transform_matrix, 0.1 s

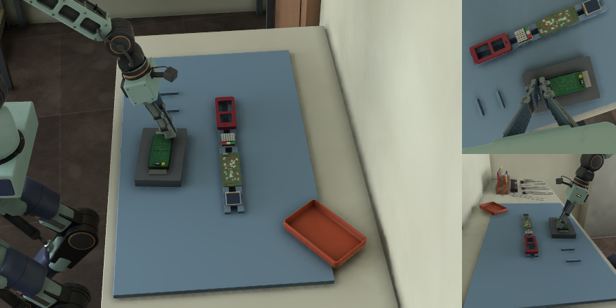R 459 9 68, 31 -4 -95, -7 -100 2, 6. Camera 611 -1369 1319, 0 72 -70, 100 -2 -2
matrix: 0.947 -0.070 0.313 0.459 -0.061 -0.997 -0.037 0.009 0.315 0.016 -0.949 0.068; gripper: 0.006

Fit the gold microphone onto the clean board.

matrix: 0.954 -0.070 0.293 0.460 -0.066 -0.998 -0.022 0.008 0.294 0.001 -0.956 0.068; gripper: 0.012
